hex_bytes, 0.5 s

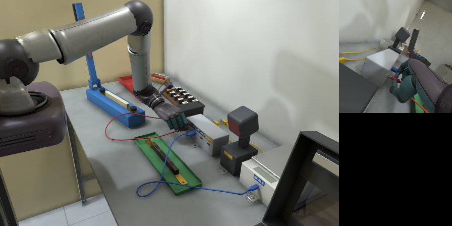R 52 550 917, 43 88 -21, 51 -44 -74, 0, tips 20 36 106, 19 56 108, 7 45 63, -10 44 55, -22 42 51. Base. Camera 583, 0 46 89, 100 0 0

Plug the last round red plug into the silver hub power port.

83E806810800800800FFF7EE7F480C800800800800800800800800800800800800800800800
